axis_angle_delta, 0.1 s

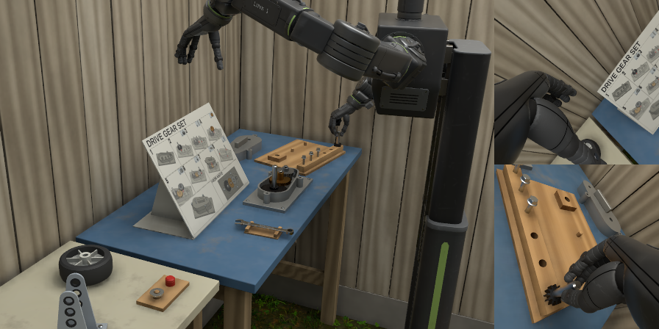R 231 -537 83, 0 0 -100, 96 26 0, 7, tips 13 28 105, 20 48 105, 6 48 106, -8 34 56, -18 33 50. L 512 318 504, 0 0 -100, -90 43 0, 81, tips 13 10 103, 18 -89 104, 3 -90 105, -11 -90 102, -24 -88 86. Base. Camera 133 1606 782, 19 -91 -37, -98 -21 2

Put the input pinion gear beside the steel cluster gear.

right position: 0.0 0.0 0.0; gripper: 0.0; thumb: 0.0 0.5 -0.2; index: 0.0 -0.2 -0.1; middle: 0.0 -0.5 -0.2; ring: 0.0 0.0 -0.2; little: 0.0 0.0 -0.2
left position: 0.0 0.0 0.0
base: 0.0 0.0 0.0
